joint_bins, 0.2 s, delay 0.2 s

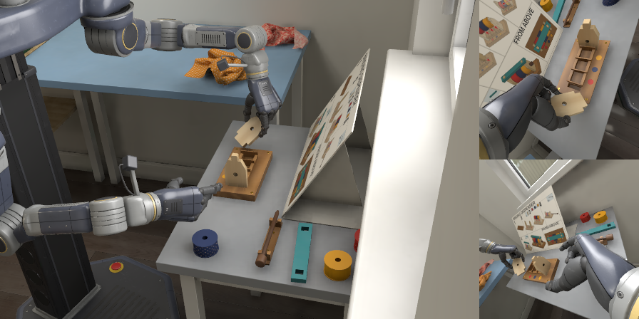R joints -20 3 9 105 62 -65 17, 407 68 134, -26 91 -33, 96 27 -1, 53, tips 15 0 124, 15 93 125, 6 43 74, -10 41 66, -21 40 59. L joints 98 67 -86 100 81 -80 -22, 354 409 81, -29 2 -96, -87 40 28, 34, tips 15 -13 124, 14 -78 125, 6 -45 62, -10 -42 56, -22 -42 51. Torso joints 480. Base. Camera 1034 -723 895, -45 69 -57, 86 51 -5

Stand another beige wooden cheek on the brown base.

128 128 128 128 128 128 128 141 128 128 128 128 128 128 128 128 128 128 128 128 128 128 128 126 129 121 149 93 128 167 49 128 128 128 128 128 128 128 128 128 128 128 128 128 128 128 128 128 128 128
